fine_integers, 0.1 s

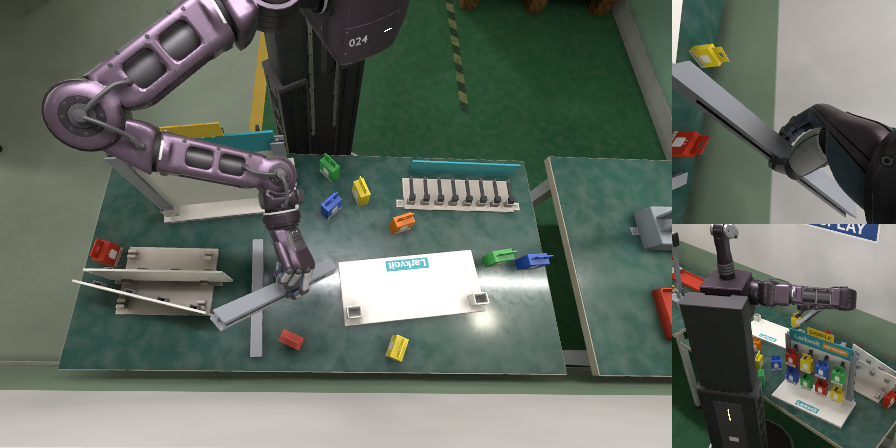R 422 -333 289, 38 -60 -71, 92 33 21, 20, tips 12 23 104, 19 55 106, 5 55 105, -8 33 50, -17 32 46. Base. Camera 548 -329 920, -28 20 -94, 48 88 4
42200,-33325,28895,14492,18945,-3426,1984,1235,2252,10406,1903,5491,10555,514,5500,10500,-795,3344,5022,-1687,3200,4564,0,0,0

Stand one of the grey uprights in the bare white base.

42159,-33394,28907,14500,18938,-3398,483,1555,5207,9172,1720,3719,9918,449,4040,9866,-810,3366,4985,-1682,3238,4545,375,4922,670
